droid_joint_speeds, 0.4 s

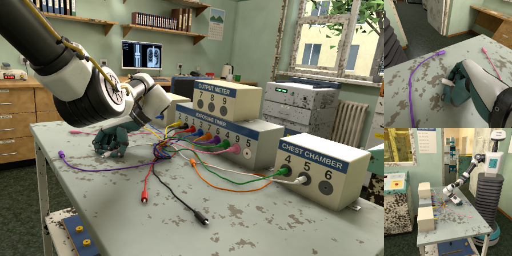R joints 31 27 61 67 -103 -60, 434 -316 797, -39 20 -90, 45 89 0, 11, tips 17 29 106, 17 65 108, 6 44 74, -10 41 66, -21 40 59. Torso joints 373. Base. Camera -302 -444 1109, 95 -15 -27, -13 -99 8

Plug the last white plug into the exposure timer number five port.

[0.00, 0.00, 0.00, 0.00, 0.00, 0.00, 0.97, 0.000, 0.013, 0.001, 0.004, -0.021, 0.001, 0.000, 0.000, 0.000, 0.000, 0.000, 0.000, 0.000, 0.000, 0.000, 0.000, 0.000, 0.000, 0.000]
